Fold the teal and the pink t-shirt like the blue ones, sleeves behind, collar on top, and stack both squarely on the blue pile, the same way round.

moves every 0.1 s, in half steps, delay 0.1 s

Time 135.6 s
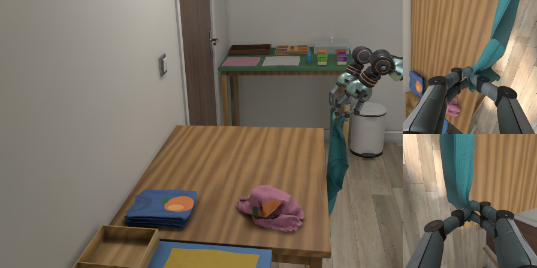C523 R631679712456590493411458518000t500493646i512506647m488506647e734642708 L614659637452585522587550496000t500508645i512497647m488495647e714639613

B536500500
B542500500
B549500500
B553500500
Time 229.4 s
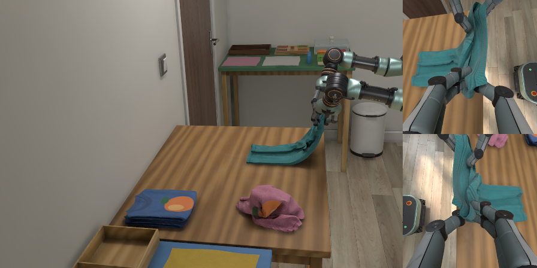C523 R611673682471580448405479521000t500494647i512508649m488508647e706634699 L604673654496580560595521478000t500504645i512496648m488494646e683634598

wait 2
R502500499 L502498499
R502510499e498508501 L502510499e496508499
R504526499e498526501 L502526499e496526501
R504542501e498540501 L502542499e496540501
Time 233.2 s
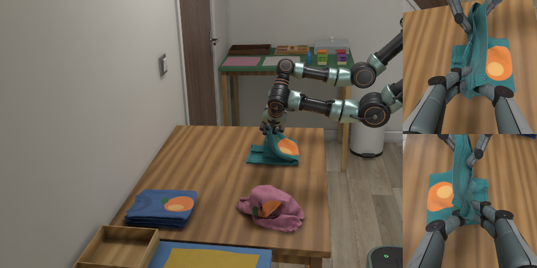C523 R564684693471580448405479522000t500494647i512508649m488508647e660645710 L558684666496580560595521478000t500504645i512496648m488494646e637645609

hold
hold
hold
hold
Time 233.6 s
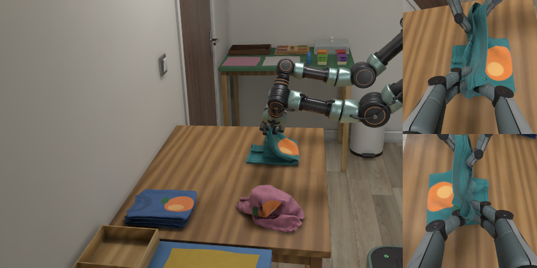C523 R564684693471580448405479522000t500494647i512508649m488508647e660645710 L558684666496580560595521478000t500504645i512496648m488494646e637645609

R507498498 L507498498 B501500500
R511498497 L509498497 B504500500
R514498496 L514498496 B506500500
R516500496 L516498496 B508500500
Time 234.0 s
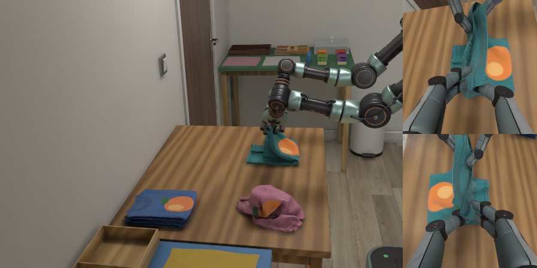C523 R565684693470580448405479522000t500494647i512508649m488508647e660647710 L558684666496580560595521478000t500504645i512496648m488494646e637646609

R520500496 L520500496 B509500500
R525498495 L525498495 B511500500
R527498494 L529498494 B513500500
R530496492 L530496492 B514500499
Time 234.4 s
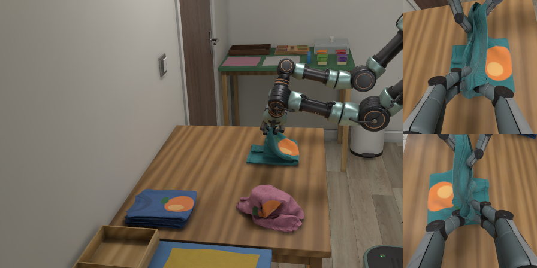C523 R565684693470580448405479522000t500494647i512508649m488508647e659650709 L558684666496580560595521478000t500504645i512496648m488494646e637650610

R530498492 L530498492 B515500499
R532498491 L531498493 B516500500
R534498491 L534498491 B517500500
R534500491 L534500490 B517500500
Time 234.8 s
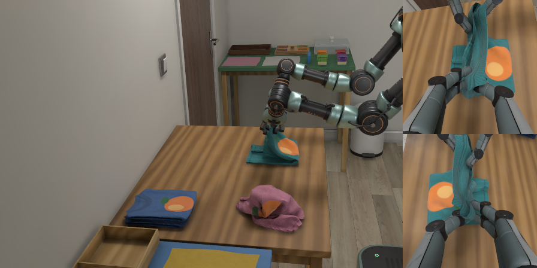C523 R565684693470580448405479522000t500494647i512508649m488508647e658654709 L558684666496580559595521478000t500504645i512496648m488494646e636654611

R532498491 L534498491 B516500500
R534498491 L534498491 B516500500
R534498491 L531498493 B516500499
R533498493 L531498493 B516500499
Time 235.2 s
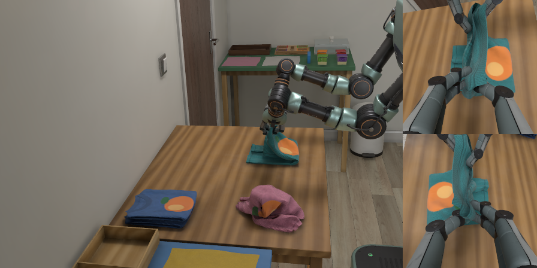C523 R565684693470580448405479522000t500494647i512508649m488508647e657658708 L558684666496580560595521478000t500504645i512496648m488494646e635657612

R527498494 L529498494 B514500500
R525498493 L527498494 B513500500
R523498492 L523498492 B511500500
R521496494 L521498494 B509500500
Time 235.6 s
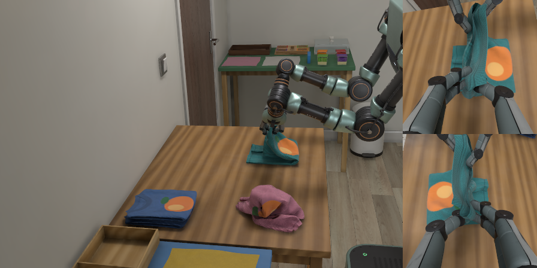C523 R564684694470580448405479522000t500494647i512508649m488508647e656660708 L558684666496580560595521478000t500504645i512496648m488494646e634660614

R516498496 L516498496 B507500500
R514498496 L513496498 B506500500
R509498498 L509498498
B502500500
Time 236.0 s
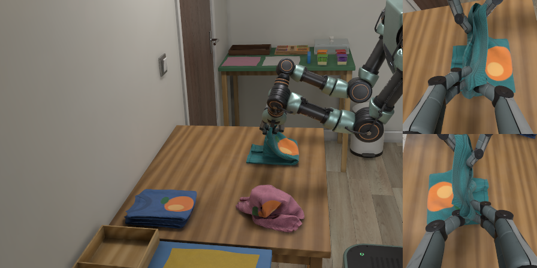C523 R564684693470580448405479522000t500494647i512508649m488508647e656661707 L558684666496580559595521478000t500504645i512496648m488494646e634660614

hold
hold
hold
R498502501499500498500 L498502501499500498500
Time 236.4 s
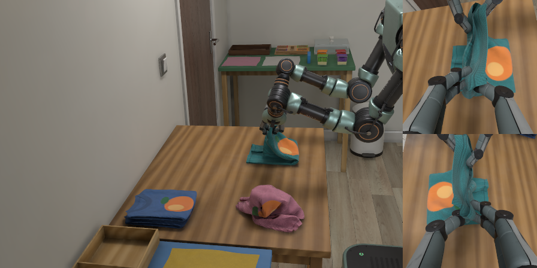C523 R564684694470580448405479522000t500494647i512508649m488508647e656661707 L558684666496580560595521478000t500504645i512496648m488494646e634660614

R493508502500500494500 L493508502498500493500
R487514502499500489500 L487516502497500491500
R482520503498500487500 L485520502495498488500
R482524505498500485500 L482522503496498486500
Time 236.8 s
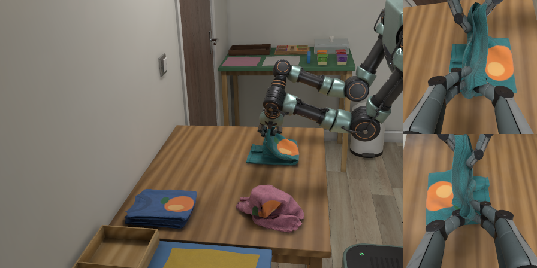C523 R561687694476581447403486522000t500494647i512508649m488507647e651659709 L555687667501582558596514478000t500504645i512496648m488494646e630658614

R482524505498500485500 L482524505494498484500
R482526505499500483500 L482526505494500484500
R482526503499500483500 L482526503494500484500
R484526504499500481500 L482526503493500483500t500478487
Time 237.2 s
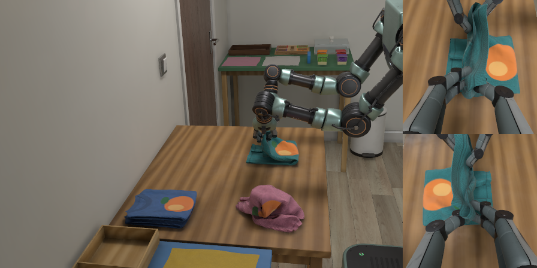C523 R557693695486583446402498522000t500494647i512508649m488507647e643654712 L551693668511583555597502478000t500504645i512496648m488494646e621654614

R484526504499500481500 L484526504493500483500
R484526504499500483500 L486526504492500485500
R486526504501500484500 L486526504492500485500
R486522504500500485500 L487522502492500485500
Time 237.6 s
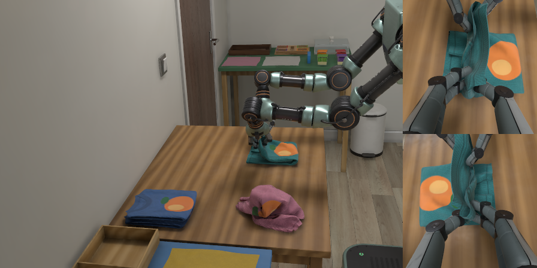C523 R554699696498584446403511522000t500494647i512508649m488507647e634646715 L548699669522584550597488478000t500503645i512496648m488494646e612646616

R491520503500500485500 L491520502493500488500
R493516502500500487500 L493516502495500490500
R498510501500500492500 L498512501496500493500
R500502500501500496500i500477488
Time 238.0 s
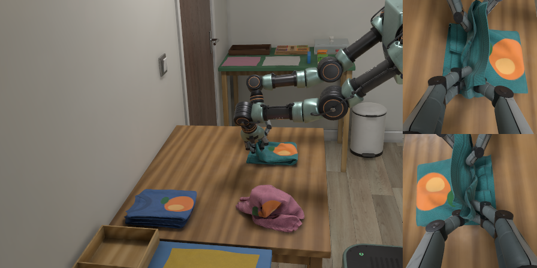C523 R552703696506584446404520521000t500494647i512508649m488507647e626638717 L546703669529584547595479478000t500503645i512496648m488494646e604637617

hold
hold
R504498499
L502498499
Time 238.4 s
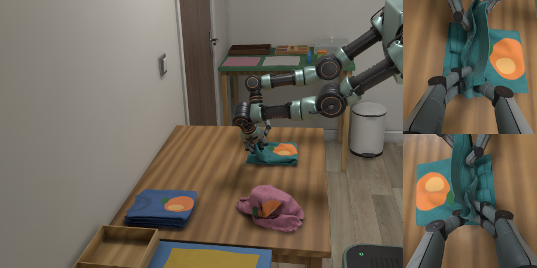C523 R552703696506584446405521521000t500494647i512508649m488507647e626637717 L546703669529584547595479478000t500503645i512496648m488494646e603637617

hold
hold
hold
hold
L505496497
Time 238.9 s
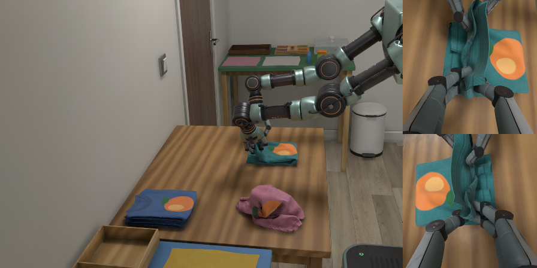C523 R552703696506584446405521521000t500494647i512508649m488507647e626637717 L546703669529584547595479478000t500503645i512496648m488494646e603637617

L505496497
R506498500
hold
R504496499
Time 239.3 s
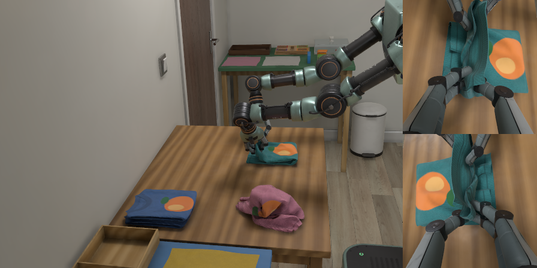C523 R552703696506584446405521521000t500494647i512508649m488507647e626637717 L546703669529584547595479478000t500503645i512496648m488494646e603637617

R502496499
hold
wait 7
R502496501501500504500t500523486i500480489m500484491 L502496499499500504500t500481489i500518490m500516492
R499496502503500509500t500507494i500494495m500497497 L501496498500500508500t500497496i500503496m500502497
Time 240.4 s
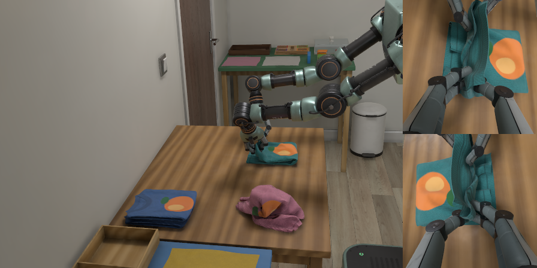C523 R552703696506584446405521521000t500494647i512508649m488507647e627638717 L546703669529584547595480478000t500503645i512496648m488494646e604638617

R499496502503500509500t500486499i500512498m500513500 L500496500501500511500t500517500i500485499m500486500
R498496501503500509500t500481499i500519498m500519500 L498496499501500511500t500520501i500478499m500481500
R496496501503500509500t500476500i500521499m500522500 L496496501501500511500t500527502i500478500m500478501
R496496501505500510500t500485500i500513500m500513500 L496498501501500511500t500516501m500487500
